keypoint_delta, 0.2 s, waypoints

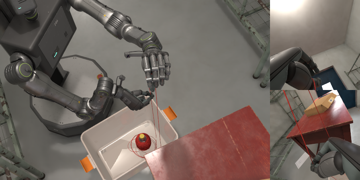R -64 1504 726, 70 53 48, 42 23 -88, 0, tips 17 51 147, 20 62 149, 8 54 75, -12 51 67, -26 50 60. L -37 989 516, 8 10 -99, -4 99 10, 13, tips 18 -40 148, 25 -71 149, 5 -72 149, -15 -72 145, -33 -75 130. Camera 2321, -8 89 45, 100 9 0

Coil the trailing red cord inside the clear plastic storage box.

R488550532473497529477500533t505532485i507467483m500500500r500500500l500500500 L500500500500495499499504500t501500500i500500500m500500500r500500500l500500500
